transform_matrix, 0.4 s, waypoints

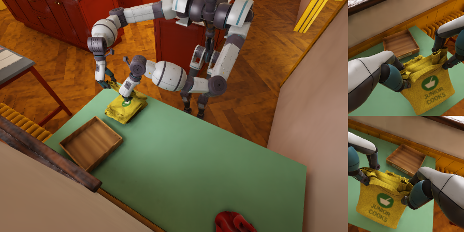R 722 -362 194, -27 27 -92, 96 -2 -29, 3, tips 22 44 153, 30 68 154, 6 67 154. L 736 -215 193, -33 -21 -92, -94 15 30, 2, tips 21 -44 155, 30 -68 155, 6 -65 155. Base. Camera 1233 352 974, -51 -26 -82, -48 88 2
right matrix: 0.099 0.956 -0.275 0.722 0.963 -0.022 0.270 -0.362 0.252 -0.291 -0.923 0.194; gripper: 0.003; thumb: 0.022 0.044 0.153; index: 0.030 0.068 0.154; middle: 0.006 0.067 0.154
left matrix: -0.071 -0.942 -0.327 0.736 -0.967 0.146 -0.210 -0.215 0.245 0.301 -0.921 0.193; gripper: 0.002; thumb: 0.021 -0.044 0.155; index: 0.030 -0.068 0.155; middle: 0.006 -0.065 0.155
base: 0.000 0.000 0.000

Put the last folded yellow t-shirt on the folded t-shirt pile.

right matrix: 0.130 0.913 -0.387 0.758 0.961 -0.020 0.276 -0.365 0.245 -0.408 -0.880 0.154; gripper: 0.000; thumb: 0.024 0.064 0.146; index: 0.029 0.055 0.149; middle: 0.006 0.063 0.152
left matrix: -0.041 -0.900 -0.434 0.772 -0.971 0.139 -0.197 -0.219 0.237 0.413 -0.879 0.153; gripper: 0.000; thumb: 0.023 -0.068 0.146; index: 0.029 -0.054 0.150; middle: 0.006 -0.058 0.152
